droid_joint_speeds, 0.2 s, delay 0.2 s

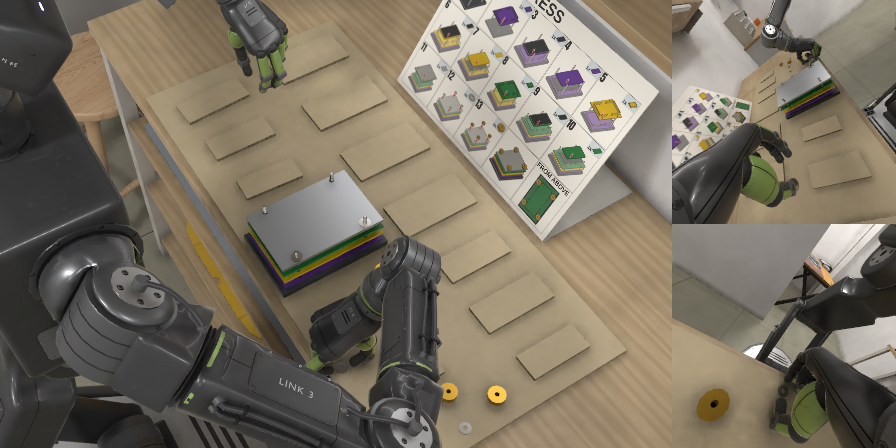R joints 53 45 -80 98 95 -95 -119, 311 -204 2, 0 0 -100, -99 16 0, 12, tips 18 27 106, 17 66 107, 6 43 74, -10 40 66, -22 39 59. L joints 49 65 -54 101 102 -66 -51, 437 267 129, 0 0 -100, -25 97 -1, 30, tips 15 -25 125, 24 -69 126, 6 -70 126, -10 -40 66, -21 -39 60. Torso joints 450. Base. Camera 3 -709 1191, 30 50 -81, 85 -52 0

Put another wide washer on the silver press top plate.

[0.00, 0.00, 0.00, 0.00, 0.00, 0.00, 0.00, 0.95, 0.000, 0.000, 0.000, -0.004, -0.005, -0.005, 0.000, 0.000, 0.000, 0.000, 0.000, 0.000, 0.000, 0.000, 0.000, 0.00, 0.00, 0.00, 0.00, 0.00, 0.00, 0.00, 0.70, 0.000, 0.000, 0.000, 0.000, 0.000, 0.000, 0.000, 0.000, 0.000, 0.000, 0.000, 0.000, 0.000, 0.000, 0.000, 0.000, 0.000, 0.000, 0.00]
